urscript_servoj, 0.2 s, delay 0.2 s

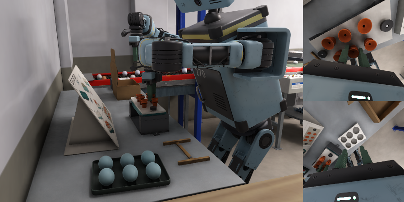R joints 136 77 -88 126 -69 108 -95, 343 -359 272, 0 0 -100, -54 -84 0, 39. L joints 112 5 -91 108 91 -89 64, 347 -54 123, 0 0 -100, -61 -79 0, 28. Torso joints 453. Base. Camera 643 988 404, -26 -93 -27, -96 28 -2
servoj([2.3796, 1.3426, -1.5374, 2.1925, -1.2104, 1.8810, -1.6623]) # right
rq_move(166) # right
servoj([1.9554, 0.0930, -1.5832, 1.8770, 1.5842, -1.5513, 1.1229]) # left
rq_move(189) # left
set_torso([0.453])
set_base([0.000, 0.000, 0.0000])

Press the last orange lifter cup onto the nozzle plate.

servoj([2.3788, 1.3416, -1.5378, 2.1897, -1.2115, 1.8809, -1.6644]) # right
servoj([1.9322, 0.0926, -1.6045, 1.8733, 1.5557, -1.5363, 1.1202]) # left
rq_move(254) # left
set_base([0.000, 0.000, 0.0001])
